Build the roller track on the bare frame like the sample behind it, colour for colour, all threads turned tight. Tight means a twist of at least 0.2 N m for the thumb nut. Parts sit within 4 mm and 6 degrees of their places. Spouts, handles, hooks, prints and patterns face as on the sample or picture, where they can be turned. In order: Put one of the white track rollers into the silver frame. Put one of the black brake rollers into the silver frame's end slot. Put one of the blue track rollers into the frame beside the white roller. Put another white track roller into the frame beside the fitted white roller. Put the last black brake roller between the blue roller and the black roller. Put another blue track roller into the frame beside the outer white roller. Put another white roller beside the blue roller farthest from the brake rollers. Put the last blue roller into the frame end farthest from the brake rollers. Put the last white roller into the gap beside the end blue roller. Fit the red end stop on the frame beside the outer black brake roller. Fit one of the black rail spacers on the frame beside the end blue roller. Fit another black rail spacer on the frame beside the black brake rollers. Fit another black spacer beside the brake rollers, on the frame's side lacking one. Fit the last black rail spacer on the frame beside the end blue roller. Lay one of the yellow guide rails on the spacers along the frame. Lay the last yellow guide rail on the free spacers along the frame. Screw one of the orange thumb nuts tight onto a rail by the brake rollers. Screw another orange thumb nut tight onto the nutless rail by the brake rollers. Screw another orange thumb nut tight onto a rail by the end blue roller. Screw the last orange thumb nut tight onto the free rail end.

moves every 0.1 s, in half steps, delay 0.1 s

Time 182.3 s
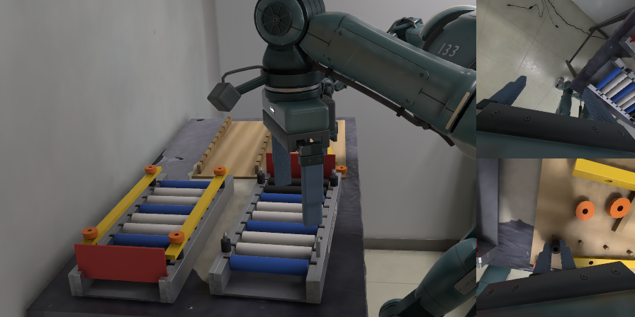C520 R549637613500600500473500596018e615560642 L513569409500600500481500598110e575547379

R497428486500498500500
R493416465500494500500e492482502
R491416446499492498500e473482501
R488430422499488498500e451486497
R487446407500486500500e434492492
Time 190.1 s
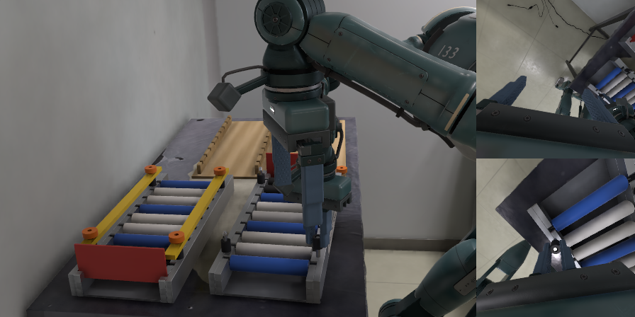C520 R530625482501600500418501557017e541562556 L513569409500600500481500598110e574548379

R500512500
R502512499
R502512499
R500512500
R500512500
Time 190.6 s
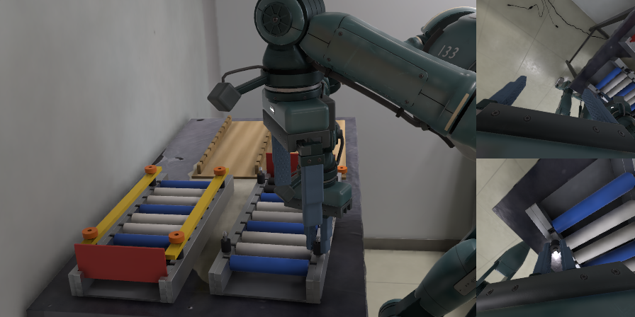C520 R530629482501600500418501557017e542564556 L513569409500600500481500598110e574548379

R500510500
hold
R500502500500500500510
hold
hold
hold
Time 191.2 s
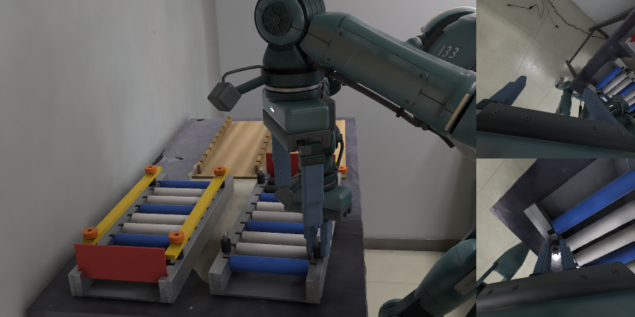C520 R530629482501600500418501557026e542564555 L513569409500600500481500598110e574548379

hold
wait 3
R500488500
R501472502
R501448506
R501432515500498500513
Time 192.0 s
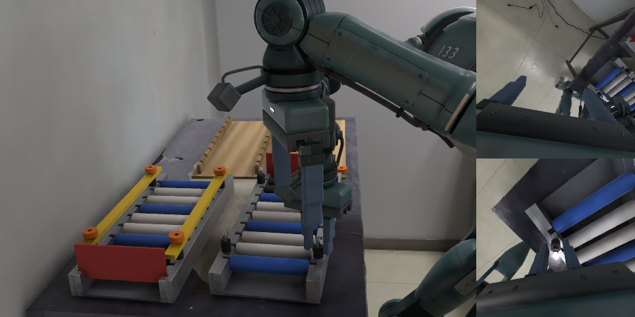C520 R530626482501600500418501557027e541561556 L513569409500600500481500598110e574548379

R504430546500496500500
R510444578500494500500
R514462602502492499500
R516476607502492499500
R516488610502492499500
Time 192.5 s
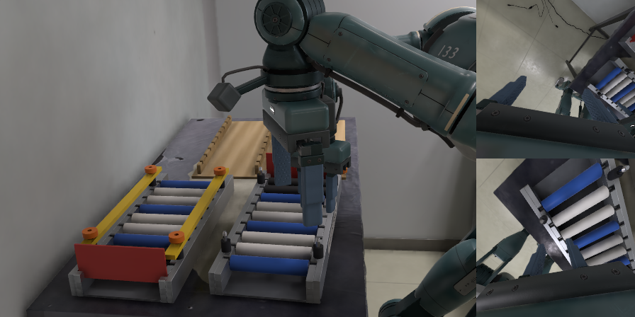C520 R532611500500600500415500553040e542554577 L513569409500600500481500598110e574548379

R517494611499490498500
R517498611499490498500
R517500611501492497500
R517502611502492499500
R517502611502490499500
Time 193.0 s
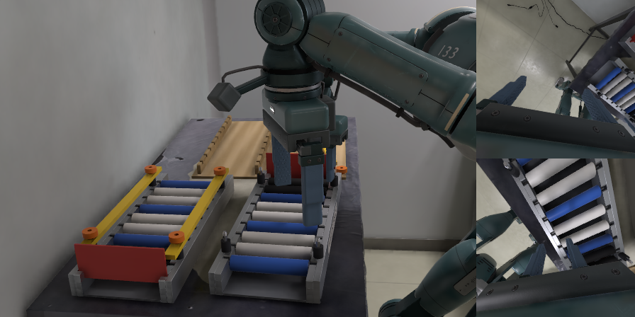C520 R536610529500600500411501546040e552554605 L513569409500600500481500598110e574548379

R516500610502490499500
R516500610502492499500
R516500610502492499500
R517500611500490500500
R516500610500490500500
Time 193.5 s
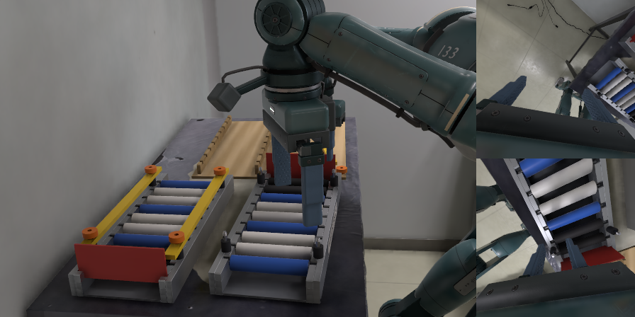C520 R541610560500600500407500537040e573555628 L513569409500600500481500598110e574548379

R516500610502492499500
R514500611502492499500
R514500611502492499500
R516500610500490500500
R516500610500490500500
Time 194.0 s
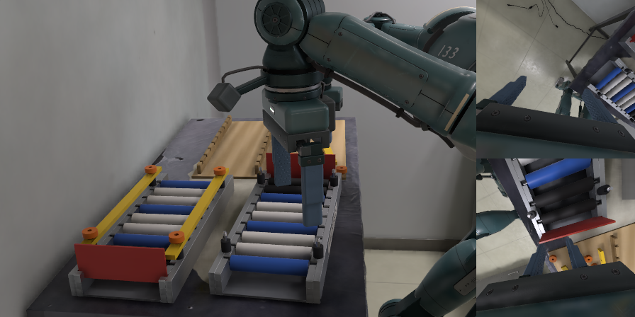C520 R545610589500600500405500530040e600556640 L513569409500600500481500598110e574548379

R517500611500492500500
R514500611502492499500
R514500611502490499500
R516502610502490499500
R517502611500490500500
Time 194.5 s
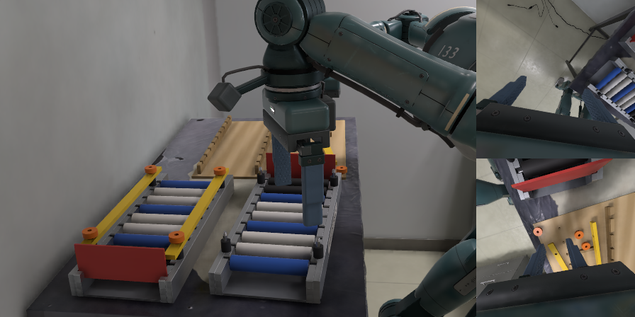C520 R549610616500600500403500523040e620556642 L513569409500600500481500598110e574548379

R516500610500490500500
R516500610502492499500
R516500610502492499500
R516500610502490499500
R514500611501490502500
